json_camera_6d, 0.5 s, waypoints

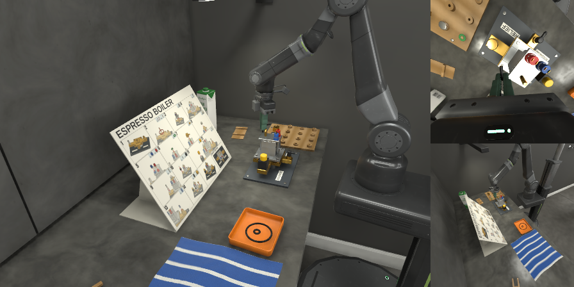R 198 -70 1214, 4 89 46, 26 43 -86, 4. Base. Camera 664, -4 -88 -46
{"arm": {"position": [0.198, -0.070, 1.214], "rotation": [0.964, -0.157, 0.215, 0.262, 0.433, -0.863], "gripper": 0.004}, "base": [0.000, 0.000, 0.000]}

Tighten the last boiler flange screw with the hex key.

{"arm": {"position": [0.197, -0.076, 1.211], "rotation": [0.976, 0.062, -0.210, -0.214, 0.456, -0.864], "gripper": 0.000}, "base": [0.000, 0.000, 0.000]}
